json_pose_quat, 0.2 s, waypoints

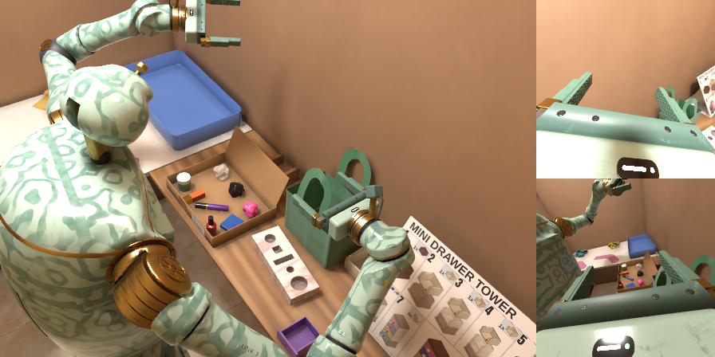R 461 -136 382, -11 99 -7, 99 11 0, 110. L 491 324 543, 91 -40 -8, -40 -82 -41, 110. Base. Camera -27 -767 1180, 36 62 -70, 88 -48 2
{"right": {"position": [0.461, -0.136, 0.382], "rotation": [0.507, -0.488, -0.544, -0.458], "gripper": 0.110}, "left": {"position": [0.491, 0.324, 0.543], "rotation": [0.002, -0.671, 0.300, -0.679], "gripper": 0.110}, "base": [0.000, 0.000, 0.000]}

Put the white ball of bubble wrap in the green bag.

{"left": {"position": [0.489, 0.325, 0.517], "rotation": [-0.006, -0.700, 0.278, -0.657], "gripper": 0.070}}
